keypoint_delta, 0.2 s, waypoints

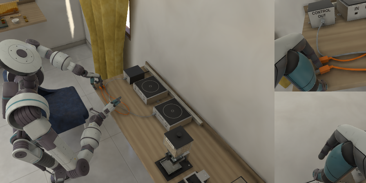R -152 1444 1385, 57 5 82, 54 -78 -32, 16, tips 22 33 153, 23 83 155, 8 54 93. L -350 1540 1643, 25 93 -26, -76 3 -64, 22, tips 17 -25 154, 23 -81 155, 8 -54 93. Base. Camera 1561, 0 70 72, 100 0 0

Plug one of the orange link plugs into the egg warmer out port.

R502501500498505502503498500t500500500i500500500m500500500 L506500502516499512491499491t518458487i500500500m500501500 B500500500
